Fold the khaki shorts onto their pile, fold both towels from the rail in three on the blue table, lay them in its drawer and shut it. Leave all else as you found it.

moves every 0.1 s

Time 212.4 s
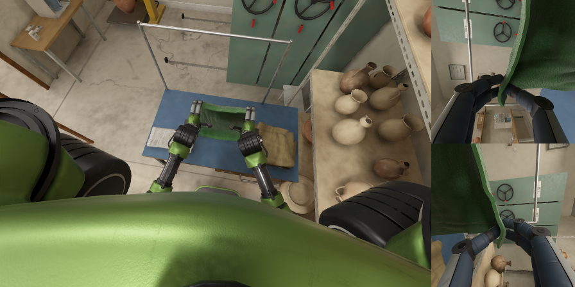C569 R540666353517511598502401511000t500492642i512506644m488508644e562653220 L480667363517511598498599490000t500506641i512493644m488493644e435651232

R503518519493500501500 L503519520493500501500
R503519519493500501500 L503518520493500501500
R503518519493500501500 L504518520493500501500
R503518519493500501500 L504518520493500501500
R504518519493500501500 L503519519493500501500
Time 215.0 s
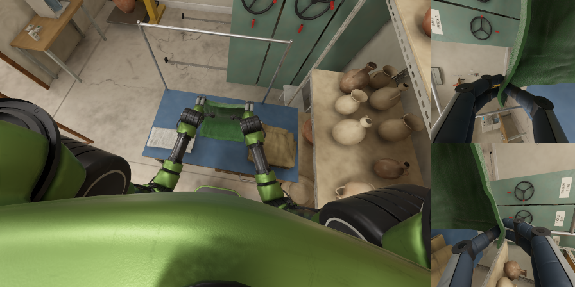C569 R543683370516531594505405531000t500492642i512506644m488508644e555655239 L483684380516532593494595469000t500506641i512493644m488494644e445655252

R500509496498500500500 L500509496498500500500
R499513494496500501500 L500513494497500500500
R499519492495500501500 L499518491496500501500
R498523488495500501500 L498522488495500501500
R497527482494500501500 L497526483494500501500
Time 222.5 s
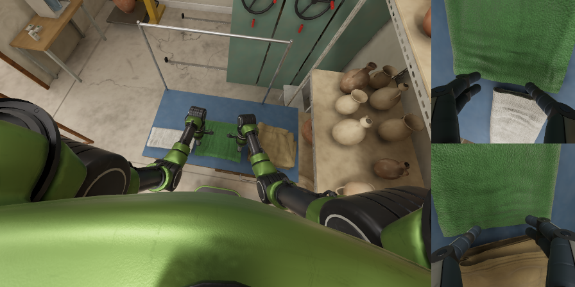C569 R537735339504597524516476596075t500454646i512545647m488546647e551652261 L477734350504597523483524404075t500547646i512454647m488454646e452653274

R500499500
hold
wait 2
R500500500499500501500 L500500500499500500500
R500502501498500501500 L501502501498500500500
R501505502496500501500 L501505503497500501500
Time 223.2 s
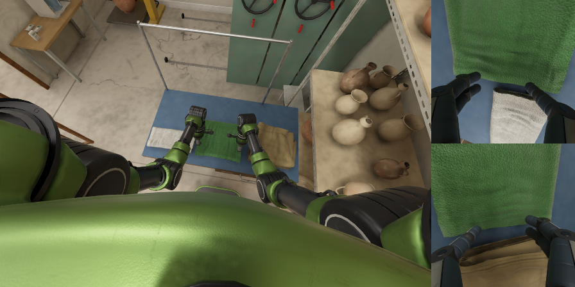C569 R537735340504597523516477596075t500454646i512545647m488546647e551651262 L477735350504597522483523404075t500547646i512454647m488454646e453653275

R501507504494500501500 L502507505495500501500
R501510504493500501500 L501510506494500501500
R501511505493500501500 L502511507493500501500
R501513504492500501500 L501513506492500501500
R501513504492500501500 L501513506492500501500
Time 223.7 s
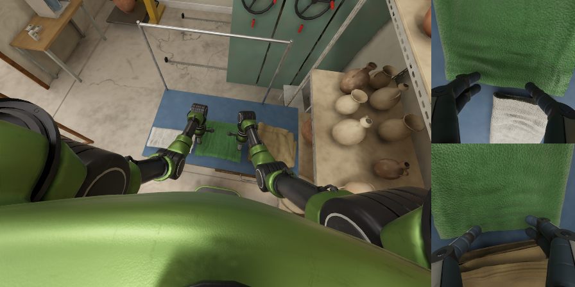C569 R538739341502599514517486598075t500454646i512545647m488546647e550648271 L478739353502599514483514402076t500547646i512454647m488454646e455650284

R501514504493500501500 L501514505493500501500
R501514503493500501500 L501514504493500501500
R500515503494500501500 L501515503494500501500
R500515502495500501500 L501514502495500501500
R500513501496500501500 L500512501496500501500
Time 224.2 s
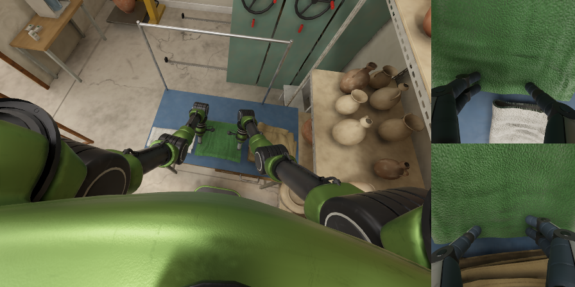C569 R538746343501600505517495598075t500454646i512545647m488546647e549641285 L478745354501600505483505402076t500547646i512454647m488454646e459644296

R501509500 L500509500497500501500
L500505499
hold
Ri500502500
R501503498499500500500
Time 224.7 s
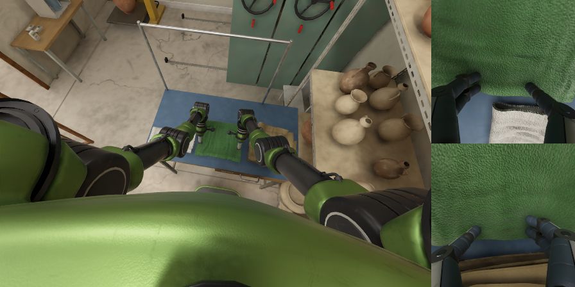C569 R538747344501600504517496598075t500453646i512545646m488545646e549637292 L478747355500600503483503402076t500547645i512454647m488454646e461641303

hold
Rm500502500
Lm500499501
Ri500503501
Ri500500501m500500501 Lm500500501
Rt500504500i500496500m500496500 Lt500495500i500504500m500504500
Rt500509500i500493500m500493500 Lt500490500i500508500m500508500
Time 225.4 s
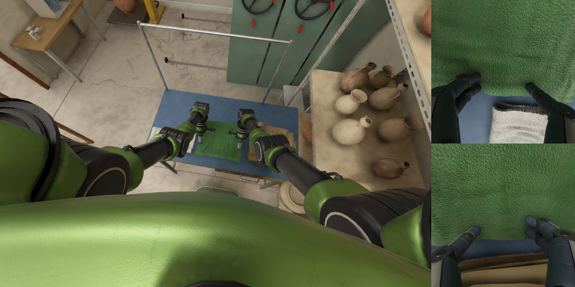C569 R538747344501600503517497599074t500453646i512544647m488544646e549636293 L478747356500600503483503402075t500547645i512455646m488455647e461641303

Rt500512499i500491500m500491500 Lt500486499i500511500m500511500
Rt500513499i500489500m500489500 Lt500485498i500513499m500513499
R500503495t500511499i500489500m500489500 Lt500488498i500511499m500512499
Lt500494499i500509499
Rt500501500i500495500m500495500 L499503496t500500501i500504500m500504500
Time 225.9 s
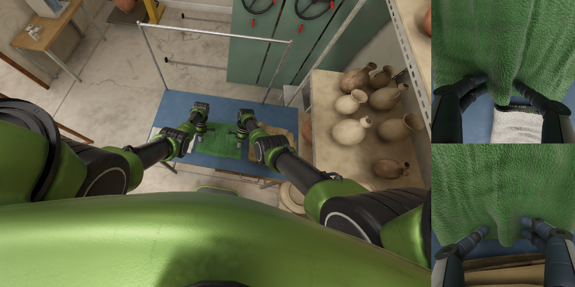C569 R538747345501600504517496598050t500468644i512536646m488536646e548636292 L478747355500600504483504402046t500530644i512467645m488467645e460641302

Rt500495501i500501500m500500501 Lt500506502i500498501m500498501
Rt500492501i500503500m500503501 L499503496t500510502i500495501m500495501
Rt500492501i500503501m500503501 Lt500510501i500494501m500494501
Rt500493501i500503501m500503501 Lt500509501i500493501m500494501
Rt500494501m500503501 Lt500508500m500494501
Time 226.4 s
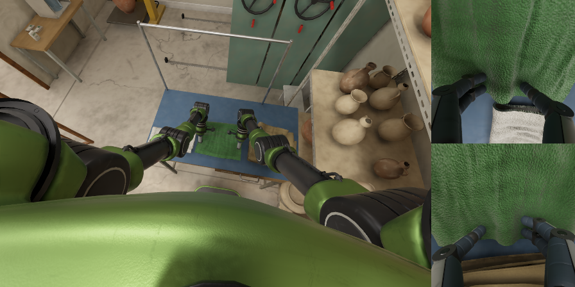C569 R538747345501600504517496598059t500461645i512538646m488538646e548636293 L478747356500600503483503402057t500538645i512463646m488464646e461641303

Ri500502501 Li500494501m500494501
Rt500499500i500500501m500500501 Lt500501500i500499501m500498501
Rt500505499i500497500m500497500 Lt500494500i500503500m500503501
Rt500509499i500494500m500494500 Lt500489499i500507500m500507500
Rt500512498i500491499m500491499 Lt500485498i500510499m500510499
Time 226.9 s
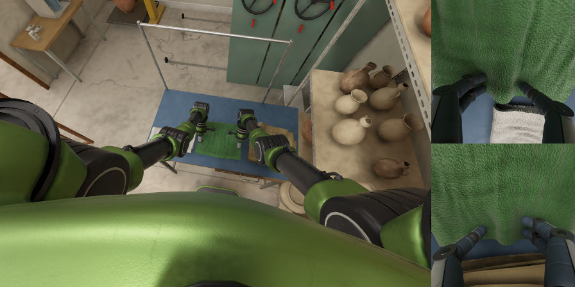C569 R538747345501600504517496598054t500466645i512537646m488537646e548636293 L478747356500600504483504402052t500534645i512465646m488465646e461641303

Rt500512498i500489499m500489499 Lt500486498i500511499m500511499
Rt500510498i500489499m500488499 Li500510499m500510499
Lt500496500i500506500m500506500
Rt500502500m500494500 Lt500501501i500502501m500502501
Rt500499502i500496501 Lt500506502i500498501m500498501
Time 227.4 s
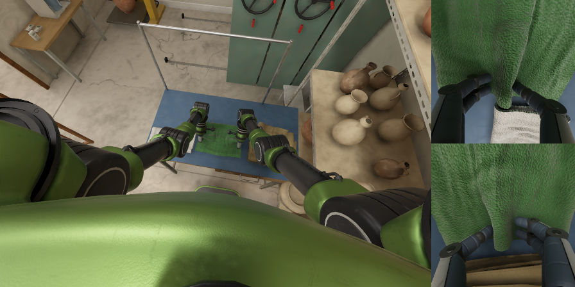C569 R538747344501600504517496598034t500477643i512528645m488527645e548636292 L478747356501600504483504402035t500524644i512472645m488473645e460641302

Rt500498502i500498501m500498501 Lt500509502i500496501m500495501
Rt500498501 Li500496501m500495501
Rt500498501 Lt500507501i500496501m500495501
Rm500499501 Lt500502501i500498501m500497502
Rt500497501i500499501 Lt500497500i500502501m500501501
Rt500496501i500501501m500501501 Lt500492499i500504500m500504500
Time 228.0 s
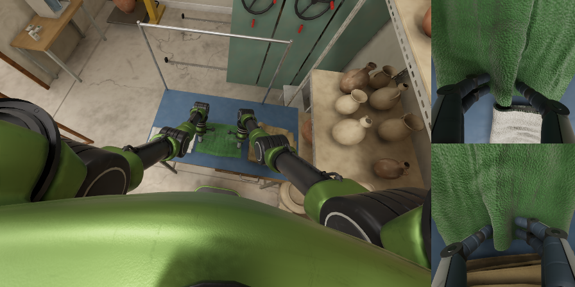C569 R538747345501600504517496598036t500475645i512528646m488528646e548636293 L478747355500600503483503402043t500530645i512470646m488471646e461641303

Rt500495501m500502501 Lt500491498i500506499m500505499
Rt500498501i500499501m500499501 Lt500491498i500508499m500507499
Lt500492498i500509499m500508499
Rt500502499i500499500 Lt500495499i500506500m500506500
R501504494t500506499i500496500m500497500 Lt500499501
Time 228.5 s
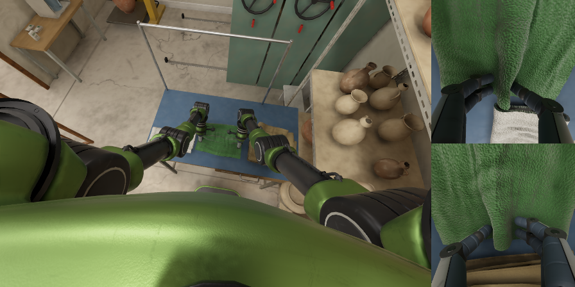C569 R538747345501600504517496598038t500472645i512528646m488527646e548636293 L478747356501600504483504402024t500518643i512477645m488478644e461641303

Rt500507498i500495499m500496499 Lm500502501
Rt500511497i500491498m500492498 Lt500502501i500501501m500501501
Rt500515495i500487497m500487497 Lt500500501i500502501
Rt500517494i500485497m500485497 Lt500497499i500505500m500504500
Rt500515494i500485497m500485497 Lt500494498i500507499m500506499
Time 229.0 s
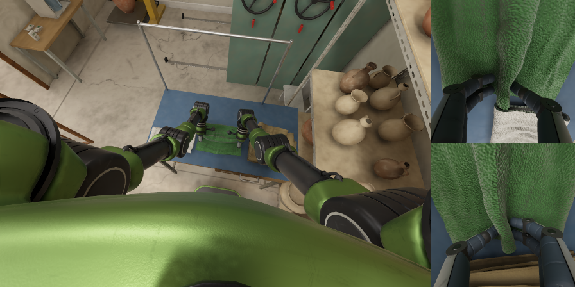C569 R538747344501600504517496598011t500489640i512517643m488517643e548636293 L478747356501600504483504402023t500518644i512478645m488479645e460641303

Rt500510497 Lt500488495i500511497m500511498
Rt500506499m500491499 Lt500486494i500513496m500513497
Ri500492499m500492499 Lt500485494i500514496m500514496
Rt500508497i500490498m500490498 L499503496t500488495i500513496m500513496
Rt500510496i500489497m500489497 Lt500489496i500513496m500513496
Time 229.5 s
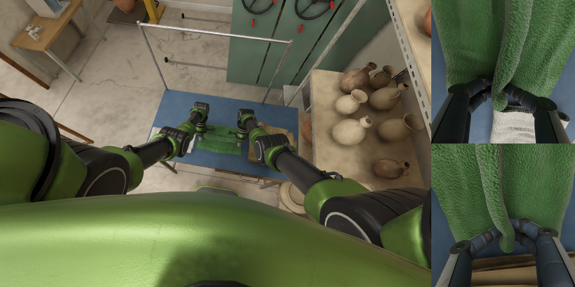C569 R538747344501600504517496598005t500492641i512514644m488514644e548636293 L478747355500600504483504402004t500508640i512486644m488486644e461641303

Rt500512495i500487496m500487496
Rt500514493i500486495m500486495 Lt500488495i500513496m500513496
Rt500514493i500485495 Li500514495m500514495
Rm500485495 Lt500487494
hold
hold
Rt500515493
hold
hold
Ri500485494
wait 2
R500501494500500500500 L499501496500500500500
R500498495501500500500 L499499496501500500500
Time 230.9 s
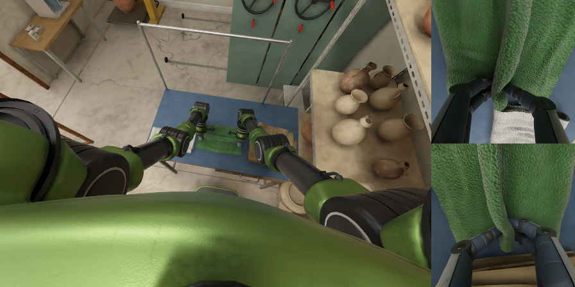C569 R538747344501600504517496598004t500492641i512513645m488513644e548636293 L478747355501600504483504402003t500507640i512487644m488487644e461641303

R500494495503500500500 L499494496503500499500i500515495
R501488496505500499500 L499488496505500499500
R501481497507500499500 L499481497507500499500m500514495
R501476498509500498500i500485494m500486494 L499476498509500499500t500486493i500515494m500515494
R500473499510500498500t500516492 L500473499510500498500
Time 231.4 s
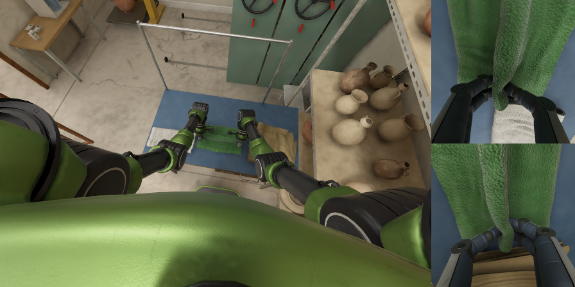C569 R538741344502599512517488598003t500492641i512513645m488512644e550645279 L478741355502599512483512402003t500508641i512487645m488488645e457647291

R500472499511500498500 L500472499511500498500t500485493
R500472500511500499500m500485494 L500472500511500498500
R501472500511500499500i500484494 L500472500511500498500
R501472501511500498500 L500472501511500498500i500516493
R501472501511500498500 L500473501511500499500
